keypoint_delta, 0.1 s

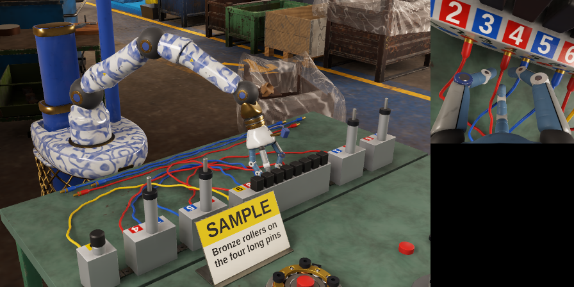R 160 706 1370, 30 92 -25, -88 16 -45, 29, tips 0 -20 147, 18 10 147, -24 13 148. Base. Camera 764, 0 40 91, 100 1 0

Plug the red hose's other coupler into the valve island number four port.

R498486502497501498505499503t500500500i500500500m507498499 B500500500
